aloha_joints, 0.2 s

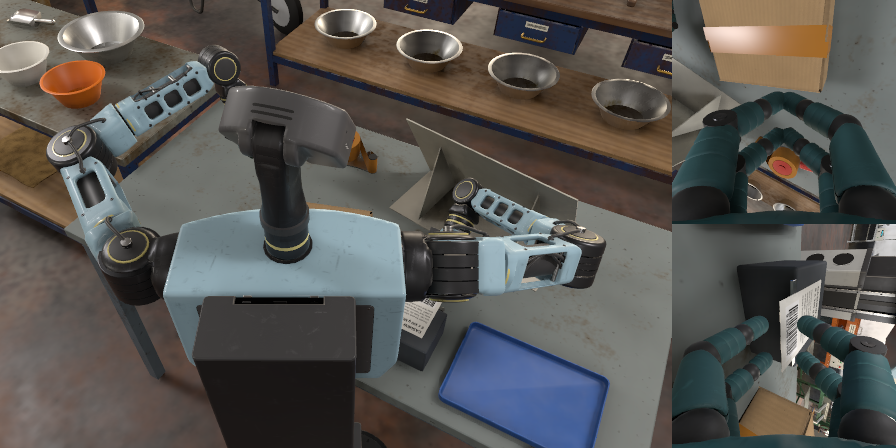R joints 42 66 -66 96 121 -105 -122, 264 -263 862, -76 45 -48, -41 25 88, 23, tips 18 -20 131, 19 19 131, -19 19 131, -19 -19 131. L joints 93 39 -79 94 108 -89 -46, 480 86 1052, -7 -34 -94, 20 92 -34, 0, tips 18 4 130, 19 -5 131, -19 -5 130, -19 4 131. Torso joints 683. Base. Camera -463 -81 1839, 68 2 -73, 1 -100 -1
[1.630, 0.683, -1.377, 1.632, 1.883, -1.552, -0.798, 0.00, 0.018, 0.004, 0.130, 0.019, -0.005, 0.131, -0.019, -0.005, 0.130, -0.019, 0.004, 0.131, 0.727, 1.154, -1.159, 1.672, 2.108, -1.832, -2.132, 0.21, 0.018, -0.020, 0.131, 0.019, 0.019, 0.131, -0.019, 0.019, 0.131, -0.019, -0.019, 0.131, 0.683, 0.000, 0.000, 0.000]

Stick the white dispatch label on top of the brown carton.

[1.630, 0.683, -1.377, 1.632, 1.883, -1.552, -0.798, 0.00, 0.018, -0.018, 0.116, 0.019, 0.027, 0.107, -0.019, 0.027, 0.107, -0.019, -0.029, 0.106, 0.703, 1.102, -1.174, 1.586, 2.166, -1.893, -2.156, 0.22, 0.018, -0.021, 0.130, 0.019, 0.020, 0.131, -0.019, 0.020, 0.131, -0.019, -0.020, 0.131, 0.683, 0.000, 0.000, 0.000]
